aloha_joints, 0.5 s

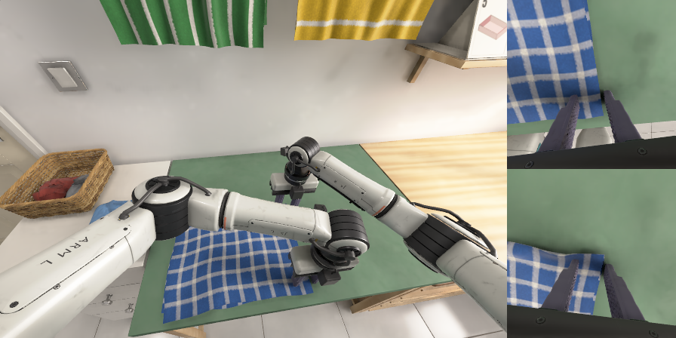R joints 52 20 -57 80 -126 96 40, 503 -105 794, -1 7 -100, 14 -99 -7, 41. L joints 68 -14 -98 82 -109 88 107, 292 -135 794, -1 6 -100, 14 -99 -6, 41. Torso joints 372. Base. Head 0 45. Camera 150 1 1344, 71 0 -71, 0 -100 0
[1.195, -0.248, -1.713, 1.438, -1.906, 1.543, 1.867, 0.32, 0.901, 0.347, -1.001, 1.402, -2.191, 1.670, 0.690, 0.32, 0.372, 0.000, 0.000, 0.000, 0.002, 0.784]

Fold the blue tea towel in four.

[1.195, -0.228, -1.717, 1.461, -1.903, 1.548, 1.871, 0.18, 0.901, 0.330, -1.006, 1.389, -2.192, 1.662, 0.690, 0.18, 0.372, 0.000, 0.000, 0.000, 0.001, 0.783]
